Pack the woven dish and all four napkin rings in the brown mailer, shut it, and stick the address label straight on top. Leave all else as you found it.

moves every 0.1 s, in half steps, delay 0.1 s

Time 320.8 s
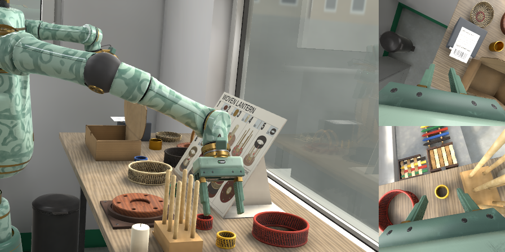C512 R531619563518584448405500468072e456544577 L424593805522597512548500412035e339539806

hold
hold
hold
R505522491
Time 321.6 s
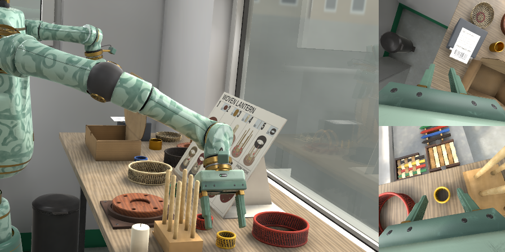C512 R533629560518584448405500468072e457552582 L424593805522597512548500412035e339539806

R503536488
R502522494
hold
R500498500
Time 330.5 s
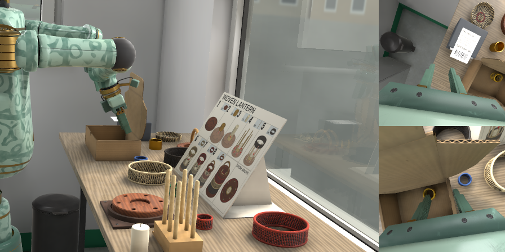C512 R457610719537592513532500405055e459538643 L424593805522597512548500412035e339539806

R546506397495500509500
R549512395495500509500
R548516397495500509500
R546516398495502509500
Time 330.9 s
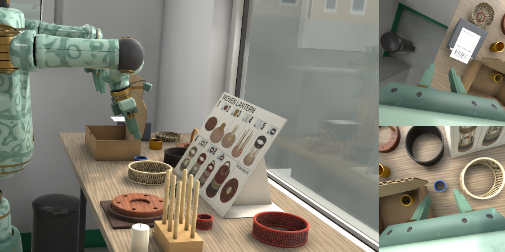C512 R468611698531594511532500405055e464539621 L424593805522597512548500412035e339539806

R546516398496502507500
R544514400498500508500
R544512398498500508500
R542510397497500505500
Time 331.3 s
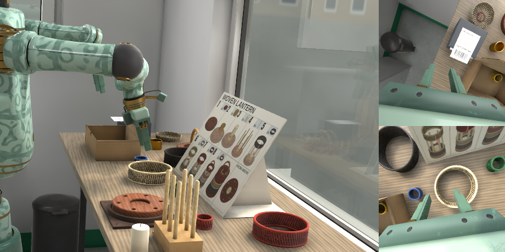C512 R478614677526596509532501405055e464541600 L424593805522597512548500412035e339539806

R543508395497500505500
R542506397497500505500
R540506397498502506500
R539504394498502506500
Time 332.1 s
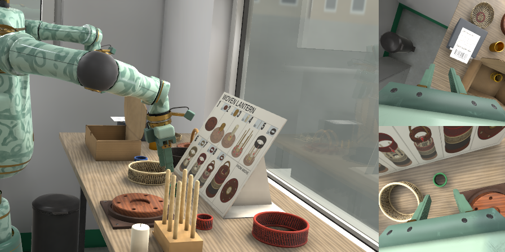C512 R496616634519598507532500405055e450543568 L424593805522597512548500412035e339539806

R540500399
R542500399498500501500e475494470
R542500397497502503500
R544498400
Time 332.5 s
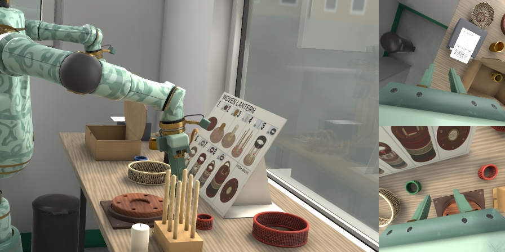C512 R506617613518598506532500405055e444543561 L424593805522597512548500412035e339539806

R544500398499500502500
R544502400
R540508413
R533512430
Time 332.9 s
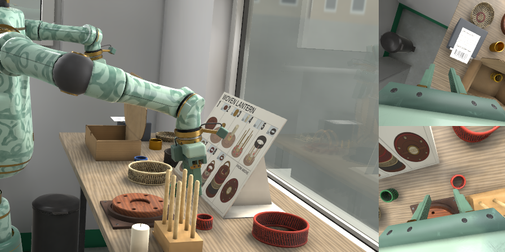C512 R516617592516599506532501405055e443545559 L424593805522597512548500412035e339539806

R523516454
R514516473
R505510489
hold
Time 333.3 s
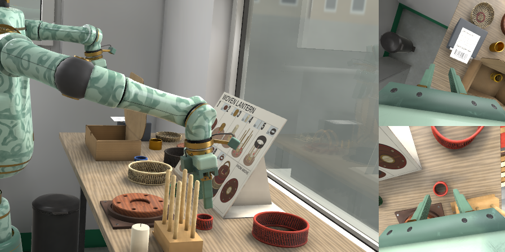C512 R520621583516598506532500405055e444546561 L424593805522597512548500412035e339539806

R499500502
R500500500
hold
R499502502500500500517
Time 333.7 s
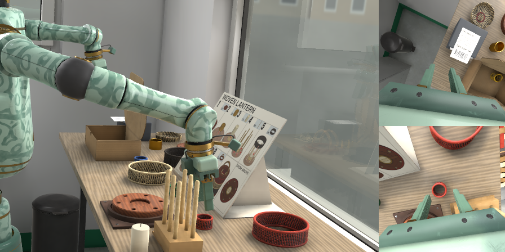C512 R520621583517598506531500405055e444547561 L424593805522597512548500412035e339539806

R502520507
R505538512
R505542512
R504538507
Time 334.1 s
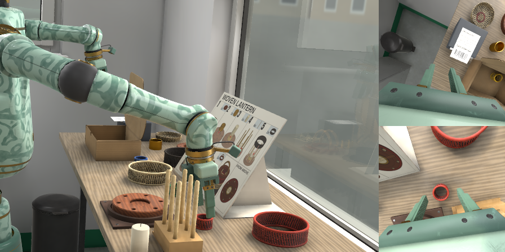C512 R521626584516599506532500405072e445548562 L424593805522597512548500412035e339539806

R503536503
R502534501
R500522500
hold
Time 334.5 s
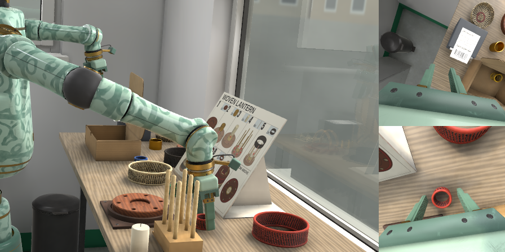C512 R522634585516598506531500405072e447553566 L424593805522597512548500412035e339539806

hold
hold
hold
R500500500500500500466
hold
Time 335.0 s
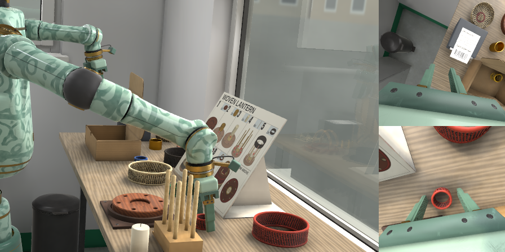C512 R522634585517598506531500405057e447553566 L424593805522597512548500412035e339539806

hold
hold
hold
R500498500
R500498500500500500490
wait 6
R498498501
hold
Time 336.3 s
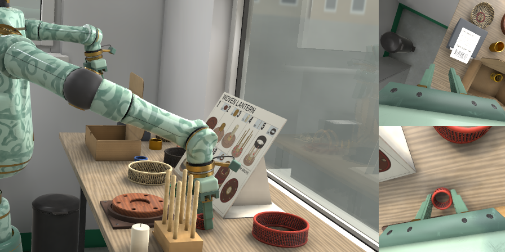C512 R522634585516598506531500405044e447553566 L424593805522597512548500412035e339539806

hold
hold
R496470514e500478494
R492442531
R490438561
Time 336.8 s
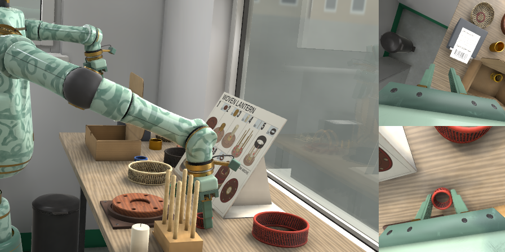C512 R521630587517598506531500405044e447549564 L424593805522597512548500412035e339539806

R490454591
R492472608
R491484611
R487490610500500500500
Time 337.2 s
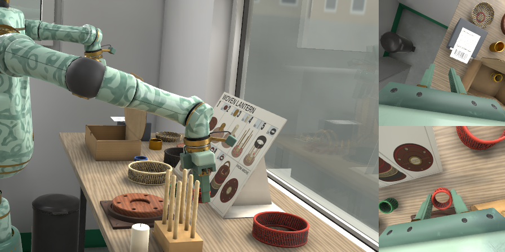C512 R519622606516598505531500405044e451546569 L424593805522597512548500412035e339539806

R481492609e528490543
R469490606e525486540
R460486603e520486534
R449482596e518484532
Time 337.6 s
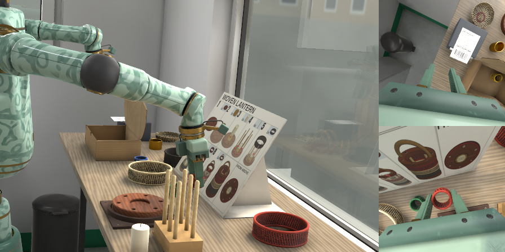C512 R513620629516598505531500405044e456544577 L424593805522597512548500412035e339539806

R441480590
R434478584
R429476580
R425474579
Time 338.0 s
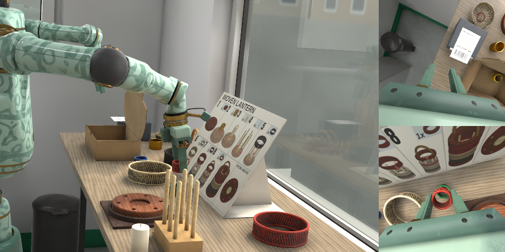C512 R500616648517598505531500405044e459540584 L424593805522597512548500412035e339539806

R424476575500500500500
R423478577
R424480581
R428484584
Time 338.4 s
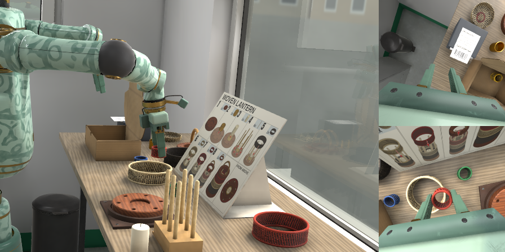C512 R484611664517598505531499405044e462536594 L424593805522597512548500412035e339539806

R431486587
R435486588502500501500
R437488589
R438492591
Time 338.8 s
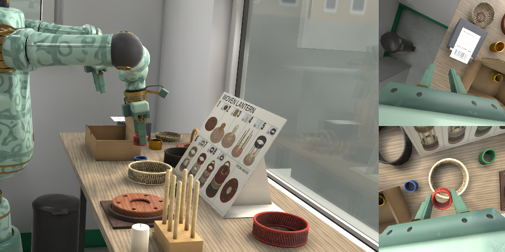C512 R469608682516599505531500405044e464532612 L424593805522597512548500412035e339539806

R440494594
R443496595
R445498597502498499500
R445504597
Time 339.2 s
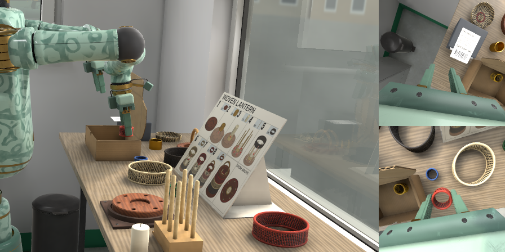C512 R456607702516599505531499405044e462531634 L424593805522597512548500412035e339539806

R447514596
R452528593
R455542589
R463562575
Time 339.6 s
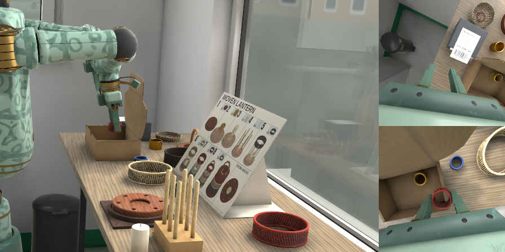C512 R445611721516599505532499405044e453536654 L424593805522597512548500412035e339539806

R474576559
R486572538
R497558518
R502548507
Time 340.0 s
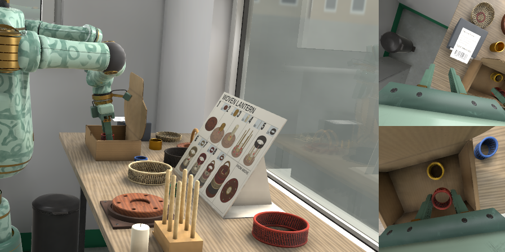C512 R439626733516599505531500405044e446548663 L424593805522597512548500412035e339539806

R503540503
R504524501
hold
R501500498
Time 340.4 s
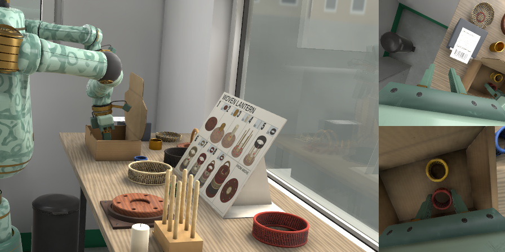C512 R440633734516599506532500405044e445552664 L424593805522597512548500412035e339539806

hold
R501500498498500499511
hold
R498498499
